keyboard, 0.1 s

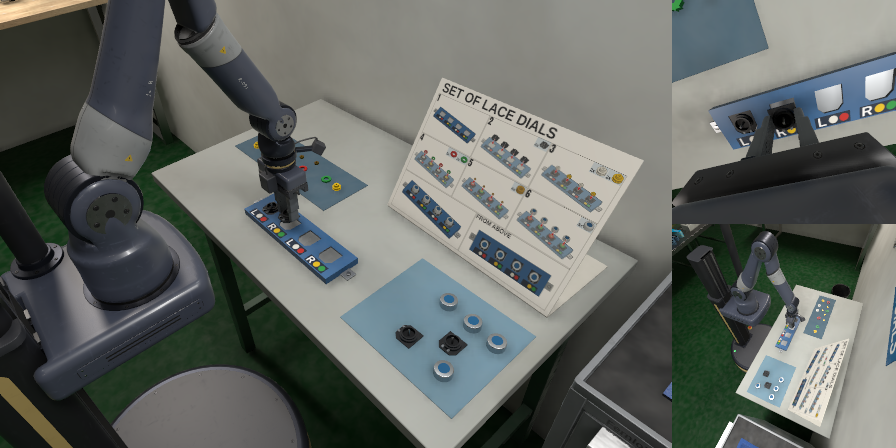R -145 660 814, 0 100 1, 64 1 -77, 31. Base. Camera 710, -4 65 76, 100 6 0

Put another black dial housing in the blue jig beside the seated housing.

> f4 q1 x4
